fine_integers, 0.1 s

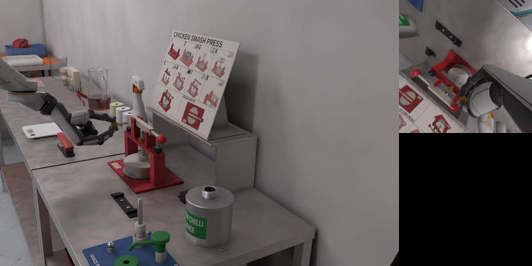R 598 199 178, 100 -1 -1, -1 -14 -99, 7, tips 21 51 177, 33 79 178, 8 79 178, -14 61 80, -31 59 72. Base. Camera 186 -1100 615, 47 82 -33, 87 -49 2
59841,19947,17790,-13173,11451,-13159,674,2075,5096,17665,3334,7900,17802,843,7899,17769,-1417,6129,7954,-3114,5923,7229,0,0,0

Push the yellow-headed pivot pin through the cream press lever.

59900,20232,17715,-13456,11200,-13202,0,2146,6520,17253,3141,7041,17477,834,7294,17478,-1436,6169,7920,-3061,5919,7234,-10,-5,1
